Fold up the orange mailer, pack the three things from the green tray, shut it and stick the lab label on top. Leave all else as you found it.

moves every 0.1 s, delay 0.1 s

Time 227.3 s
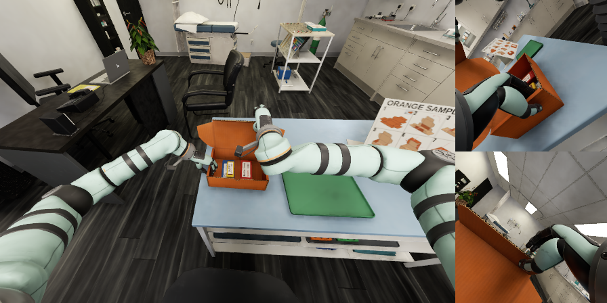C548 R525574353491573567508433574026t513520604i517558605m504559605e602555288 L480627340514599500401514500010t514473604i519451605m505450605e402586289 E504540

R525486490477494510500e529469478 L500479499m499491500
R528498501479496512500 L500481499t499505500m498495500
R532511511482498514500 L500483500500499500500t499501500i499499500m498500500
R534519519484500515500 L496485501497495500500
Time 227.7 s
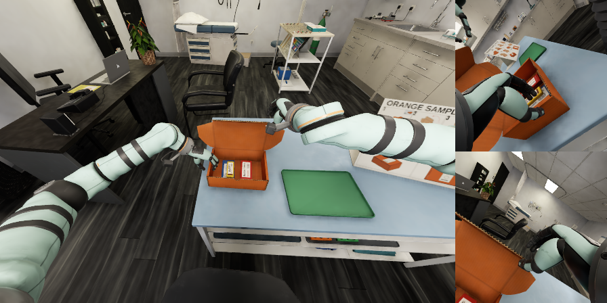C548 R536572351473588539511463592026t513520604i518558605m504559605e614547278 L480619340514599500401514500027t513481604i518441605m505440605e400582290 E504540

R535524523485501515500 L491485502494489500500
R535526523486501516500 L486481504491482499500
R534525521487501516500 L482476505489478499500
R528520517489501513500 L480474506488476500500
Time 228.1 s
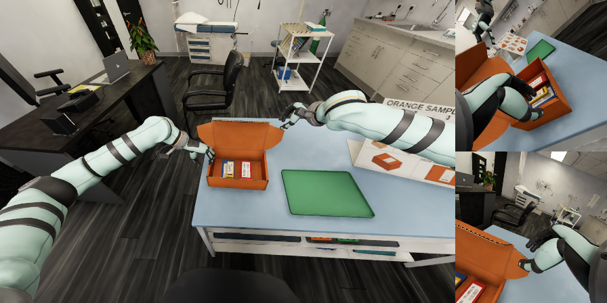C548 R550583360451585519518488598026t513520604i518558605m504559605e618550273 L475611341515599492403513478026t513481604i518442605m504442605e394576289 E504540

R520514512493501509500 L480474506487475500500
R510506506497501504500 L480475506487475499500
L480475507488476499500
L484478511490476497500
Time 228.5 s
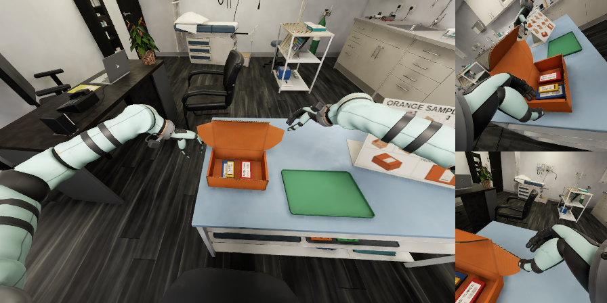C548 R558588364442581512519500598026t513520604i518558605m504559605e618552273 L466600344521596480419505441026t513481604i518442605m504442605e387565286 E504540

L490483516492475495500
R500499499 L496488522494474494500
L500490527496474492500
L501491528497474492500
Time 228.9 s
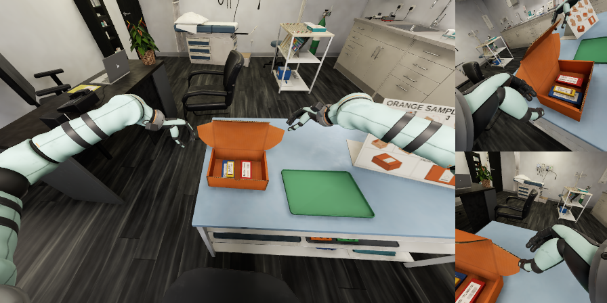C548 R558588364442581512520499598026t513520604i518558605m504559605e618552273 L463593353536591480448502415026t513480604i518442605m504442605e387561287 E504540

L502492527497474492500
L502492527498473491500
L502492526498474492500
L502493521498479494500
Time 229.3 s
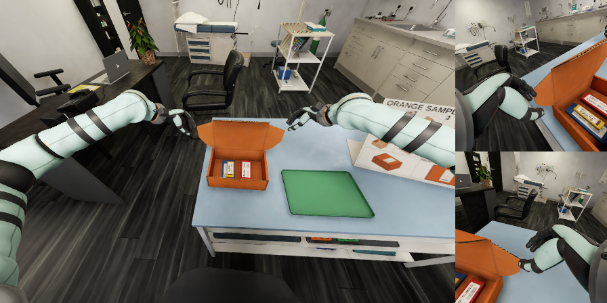C548 R558588364442581512520499598026t513520604i518558605m504559605e618552273 L464590366554584494486501401026t513480604i518442605m504442605e390560290 E504540

L501495515499485495500
L501496507501492497500
hold
hold
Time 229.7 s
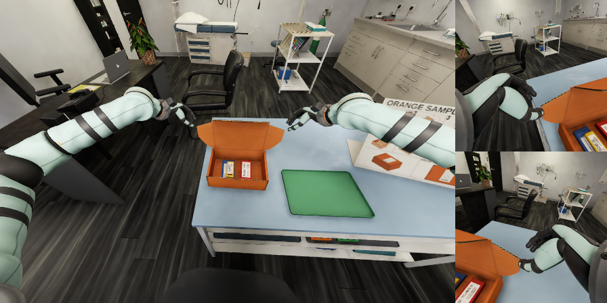C548 R558588364442581512520499598026t513520604i518558605m504559605e618552273 L465588372559581503505500400026t513480604i518442605m504442605e391561291 E504540

L500499498500500501500
L500499499
L500499499500500500500
hold
